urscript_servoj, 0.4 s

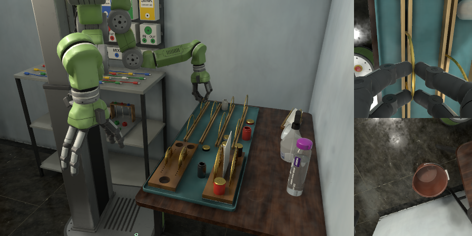R joints 70 -32 86 61 116 153 -16, 202 -535 275, 0 0 -100, 48 88 0, 126, tips 18 -74 147, 18 74 147, -18 74 147, -18 -74 147. L joints 19 -14 16 98 147 113 -66, 412 291 89, 15 -3 -99, 97 -17 15, 0, tips 18 8 146, 18 -8 147, -18 -8 147, -18 8 147. Torso joints 775. Base. Camera 511 -1138 698, -14 88 -45, 99 16 -1
servoj([1.2261, -0.5627, 1.4937, 1.0643, 2.0234, 2.6639, -0.2716]) # right
rq_move(0) # right
set_thumb([0.018, -0.074, 0.147]) # right
set_index([0.018, 0.074, 0.147]) # right
set_middle([-0.018, 0.074, 0.147]) # right
set_ring([-0.018, -0.074, 0.147]) # right
servoj([0.3324, -0.2396, 0.2834, 1.7092, 2.5689, 1.9757, -1.1467]) # left
rq_move(254) # left
set_thumb([0.018, 0.008, 0.146]) # left
set_index([0.018, -0.008, 0.147]) # left
set_middle([-0.018, -0.008, 0.147]) # left
set_ring([-0.018, 0.008, 0.147]) # left
set_torso([0.775])
set_base([0.000, 0.000, 0.0000])

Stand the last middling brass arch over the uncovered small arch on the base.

servoj([0.2914, -0.2773, 0.3547, 1.7754, 2.4832, 2.1207, -1.1795]) # left
set_thumb([0.018, 0.004, 0.145]) # left
set_index([0.018, -0.003, 0.145]) # left
set_middle([-0.018, -0.003, 0.146]) # left
set_ring([-0.018, 0.004, 0.146]) # left
set_base([0.000, 0.000, -0.0004])
